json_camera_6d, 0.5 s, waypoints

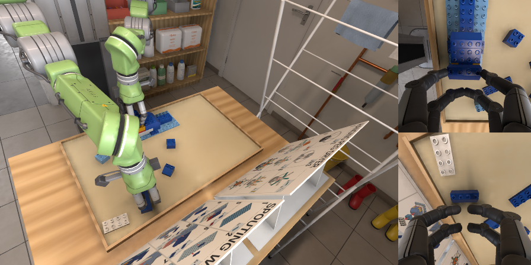R -139 163 575, 4 64 77, -37 -71 60, 9, tips 18 -13 131, 18 12 130, -18 12 130, -18 -13 130. L -233 -55 728, -15 68 71, 60 63 -48, 56, tips 18 35 146, 18 -37 147, -18 -5 139, -18 5 139. Base. Camera 1448, 15 -68 -71
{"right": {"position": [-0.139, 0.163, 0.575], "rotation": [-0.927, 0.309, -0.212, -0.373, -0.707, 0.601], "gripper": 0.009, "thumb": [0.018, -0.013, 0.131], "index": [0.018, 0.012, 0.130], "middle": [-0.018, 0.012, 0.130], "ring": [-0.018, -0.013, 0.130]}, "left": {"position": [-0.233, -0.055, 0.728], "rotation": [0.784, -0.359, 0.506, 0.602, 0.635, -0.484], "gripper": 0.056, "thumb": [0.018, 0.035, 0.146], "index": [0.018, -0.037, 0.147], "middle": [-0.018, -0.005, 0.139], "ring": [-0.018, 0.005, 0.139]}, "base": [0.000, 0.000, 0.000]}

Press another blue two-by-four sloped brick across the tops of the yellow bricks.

{"right": {"position": [-0.139, 0.163, 0.575], "rotation": [-0.927, 0.309, -0.212, -0.373, -0.707, 0.601], "gripper": 0.101, "thumb": [0.018, -0.064, 0.148], "index": [0.018, 0.062, 0.149], "middle": [-0.018, 0.062, 0.148], "ring": [-0.018, -0.062, 0.149]}, "left": {"position": [-0.233, -0.055, 0.728], "rotation": [0.782, -0.360, 0.509, 0.605, 0.634, -0.482], "gripper": 0.042, "thumb": [0.018, -0.002, 0.132], "index": [0.018, 0.014, 0.125], "middle": [-0.018, 0.009, 0.130], "ring": [-0.018, -0.009, 0.130]}, "base": [0.000, 0.000, 0.000]}
